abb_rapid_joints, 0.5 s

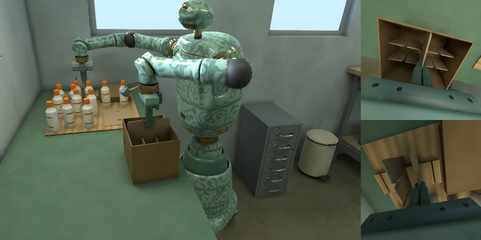R joints 109 56 -106 64 -113 102 -106, 574 -479 110, 0 0 -100, -99 15 0, 2. L joints 135 63 -118 117 137 -104 77, 439 305 179, -1 0 -100, -10 -100 0, 2. Torso joints 262. Base. Camera 719 1154 617, -39 -82 -43, -91 41 4
T_ROB_R: MoveAbsJ [109.5,55.9,-105.7,63.7,-113.4,101.7,-105.9], vmax, fine, tool0;
T_ROB_R: g_MoveTo 2.1;
T_ROB_L: MoveAbsJ [134.5,62.8,-117.7,117.0,137.3,-104.0,76.9], vmax, fine, tool0;
T_ROB_L: g_MoveTo 1.8;
Set_torso [261.6];
Set_base [0.0,0.0,0.0];

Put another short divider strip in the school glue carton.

T_ROB_R: MoveAbsJ [109.3,55.7,-105.8,63.5,-113.2,101.7,-106.0], vmax, fine, tool0;
T_ROB_R: g_MoveTo 0.0;
T_ROB_L: MoveAbsJ [125.4,63.7,-118.1,118.7,125.7,-95.5,74.9], vmax, fine, tool0;
T_ROB_L: g_MoveTo 0.0;
